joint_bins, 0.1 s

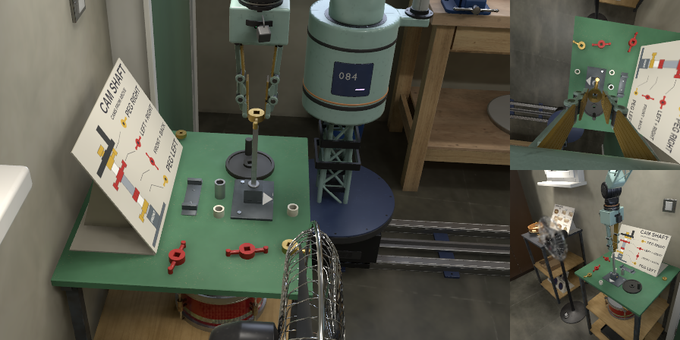R joints 23 33 100 0 47 -22, 736 -294 271, 0 0 -100, -1 -100 0, 35. Torso joints 153. Camera 1955 -280 979, -81 -1 -59, -3 100 3

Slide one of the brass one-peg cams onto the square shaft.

128 128 128 128 127 128 0 128
